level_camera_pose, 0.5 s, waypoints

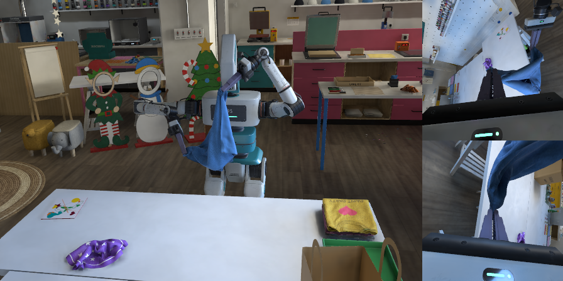R -172 776 1890, 30 68 -67, -12 -67 -73, 4. L 42 433 1819, -74 55 -38, 12 67 74, 3. Base. Camera 1725, -1 35 94, 100 4 0
R457694722530568433488433427004 L510608705426555462512567574003 B500500500

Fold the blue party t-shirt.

R462704722532569436488436424000 L510608705426555462512567573004
